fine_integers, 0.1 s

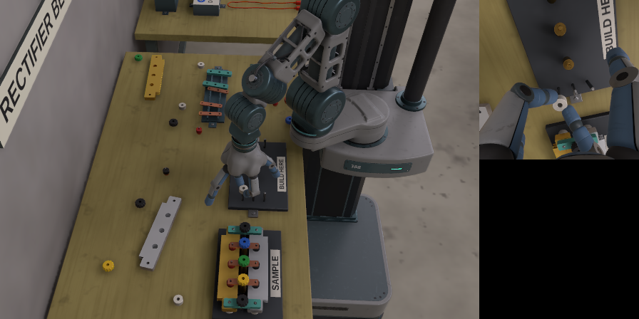R 281 -319 72, -1 0 -100, 86 51 0, 17, tips 0 -16 156, 97 0 156, 0 20 156, -97 0 156. Base. Camera 1127 -303 1122, -67 -2 -75, -5 100 1
28109,-31921,7181,-15572,-27218,9,1661,0,-1600,15633,9722,0,15606,0,1962,15645,-9720,0,15608,0,0,0

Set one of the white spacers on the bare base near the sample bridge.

28005,-32005,7079,-15576,-27220,-2,164,0,-828,15243,9681,0,15625,0,600,15012,-9680,0,15626,3,0,-4
